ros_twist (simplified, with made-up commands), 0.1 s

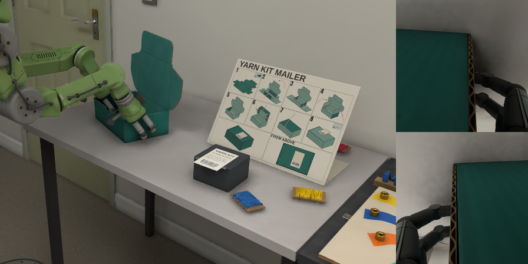R 539 -87 18, 50 4 -87, 1 100 5, 11, tips 18 -14 126, 18 14 129, -18 13 127, -18 -13 127. L 542 149 14, 48 -5 -88, 1 100 -5, 7, tips 18 13 128, 18 -10 129, -18 -11 129, -18 11 129. Base. Camera -149 -1330 642, 54 74 -40, 82 -57 5

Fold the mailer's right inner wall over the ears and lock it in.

right_twist: {linear: {x: 0.002, y: -0.013, z: 0.011}, angular: {x: 0.00, y: 0.00, z: 0.00}}
right_gripper: {position: 0.010}
right_thumb: {thumb_x: 0.000, thumb_y: 0.000, thumb_z: 0.000}
right_index: {index_x: 0.000, index_y: 0.000, index_z: 0.000}
right_middle: {middle_x: 0.000, middle_y: 0.000, middle_z: 0.000}
right_ring: {ring_x: 0.000, ring_y: 0.000, ring_z: 0.000}
left_twist: {linear: {x: 0.000, y: 0.000, z: 0.000}, angular: {x: 0.00, y: 0.00, z: 0.00}}
left_gripper: {position: 0.003}
left_thumb: {thumb_x: 0.000, thumb_y: 0.000, thumb_z: 0.000}
left_index: {index_x: 0.000, index_y: 0.000, index_z: 0.000}
left_middle: {middle_x: 0.000, middle_y: 0.000, middle_z: 0.000}
left_ring: {ring_x: 0.000, ring_y: 0.000, ring_z: 0.000}
cmd_vel: {linear: {x: 0.000, y: 0.000}, angular: {z: 0.00}}
